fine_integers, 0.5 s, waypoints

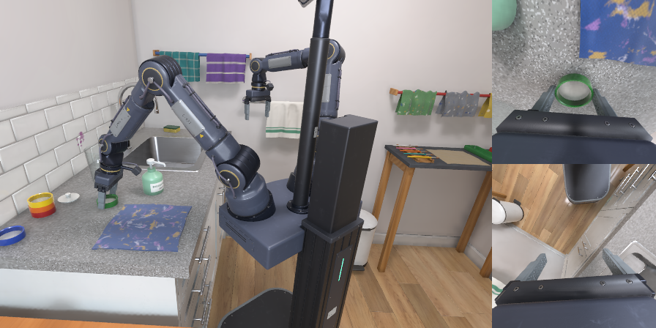R 428 -169 1155, 0 0 -100, 0 100 0, 110. L 419 522 929, 16 20 -97, -78 63 0, 70. Base. Camera -564 657 1451, 73 -56 -39, -60 -80 3
42833,-16949,115457,-5,-31396,30,11000,41913,52156,92941,-12504,26234,1610,6967,0,0,0

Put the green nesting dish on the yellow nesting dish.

42826,-16935,115462,-4,-31406,19,11000,41984,53204,97686,-12499,26224,1598,6622,-2,7,-6
